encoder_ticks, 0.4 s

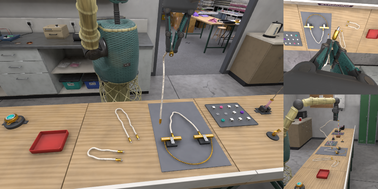R joints 150 2 20 62 -10 -92 -127, 814 -101 505, -5 2 -100, -59 -81 2, 7. Torso joints 544. Base. Camera 1123 -371 625, -69 39 -61, 47 88 2
3752,2076,2274,2756,1931,1000,599,7,544,0,0,2048

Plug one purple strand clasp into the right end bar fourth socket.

3709,2014,2302,2676,1943,988,556,0,546,0,0,2048
